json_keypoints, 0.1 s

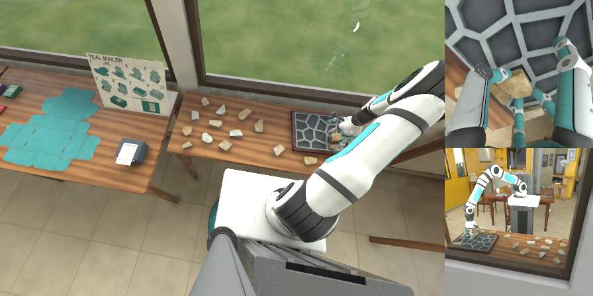R 527 -344 59, 0 0 -100, 14 -99 0, 49, tips 0 -35 146, 90 -29 145, 19 27 146, -17 24 146, -89 -29 144. Base. Camera 1 195 895, 38 7 -92, 17 -98 0
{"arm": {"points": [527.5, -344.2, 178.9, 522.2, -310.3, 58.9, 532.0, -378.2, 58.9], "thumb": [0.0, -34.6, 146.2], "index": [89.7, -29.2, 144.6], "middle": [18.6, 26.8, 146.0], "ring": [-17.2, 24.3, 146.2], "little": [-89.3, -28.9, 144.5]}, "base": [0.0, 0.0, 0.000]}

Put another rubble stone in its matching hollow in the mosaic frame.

{"arm": {"points": [527.7, -343.9, 172.7, 524.1, -317.1, 52.7, 531.5, -370.6, 52.7], "thumb": [0.0, -18.0, 139.4], "index": [89.4, -29.1, 144.7], "middle": [10.7, 14.6, 140.4], "ring": [-8.7, 11.8, 139.5], "little": [-89.4, -28.8, 144.4]}, "base": [0.0, 0.0, 0.001]}
